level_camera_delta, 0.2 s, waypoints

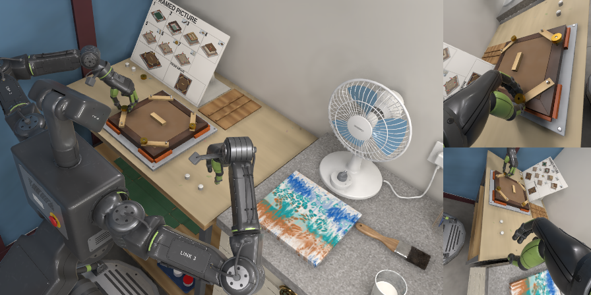R 63 994 903, 1 100 0, -27 0 96, 31, tips 15 24 124, 23 70 125, 6 70 125, -10 41 66, -21 39 59. L -264 1129 1333, 0 100 0, -100 0 2, 18, tips 15 -31 124, 24 -64 125, 6 -63 125, -9 -40 61, -21 -40 54. Base. Camera 1191, 6 70 71, 100 -8 0

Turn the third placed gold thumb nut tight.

R500500500500501500500t499500500i501500500m499500500r500499499l500500498 L500500499500549500485t501489497i499506498m500505498r500500498l500500499 B500500500
